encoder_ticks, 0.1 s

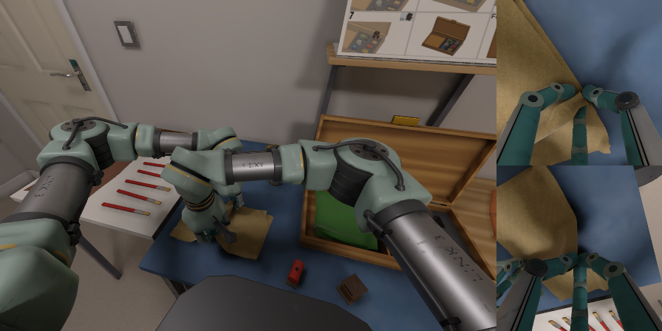R joints 91 -16 -92 94 -131 108 135, 354 189 64, 12 2 -99, -49 87 -4, 0, tips 0 -10 147, 4 2 147, -6 5 146. L joints 90 39 -99 107 -126 96 39, 495 184 17, 7 0 -100, 100 -1 7, 12, tips 0 14 146, 14 -7 146, -11 -6 146. Torso joints 260. Base. Head 15 40. Camera 108 24 525, 74 20 -65, 26 -97 0
3082,1872,1005,3112,558,3282,3582,0,0,-10,147,4,2,147,-6,5,146,3067,2495,923,3263,614,3135,2492,12,0,14,146,14,-7,146,-11,-6,146,260,0,0,2048,2218,2502

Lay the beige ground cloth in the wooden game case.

3082,1871,1005,3112,558,3282,3582,12,0,7,137,-18,-11,131,13,-8,132,3065,2498,922,3270,612,3135,2496,0,0,9,146,10,-6,146,-8,-4,146,260,0,0,2048,2218,2502
